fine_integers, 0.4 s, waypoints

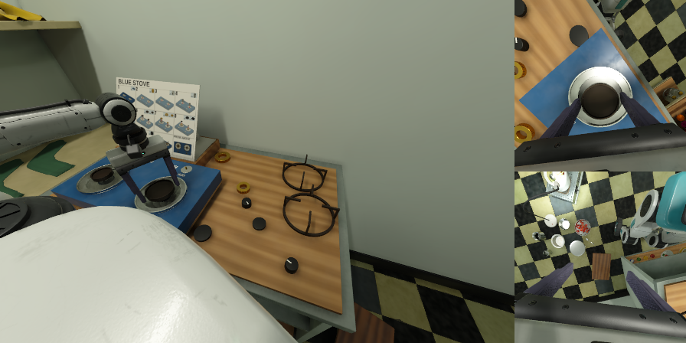R 220 -381 211, 0 0 -100, 0 100 0, 128. L 221 535 114, 0 0 -100, -99 12 0, 94. Base. Head 40 41. Camera 134 54 520, 57 48 -66, 64 -76 0
22025,-38066,21078,-1,-31413,-5,12800,22070,53479,11435,-20780,23549,5,9405,0,0,0,7002,7200

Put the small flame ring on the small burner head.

22027,-38066,21085,-2,-31414,-5,12800,23254,52782,13892,-20778,23538,9,9405,0,0,-3,6998,7200
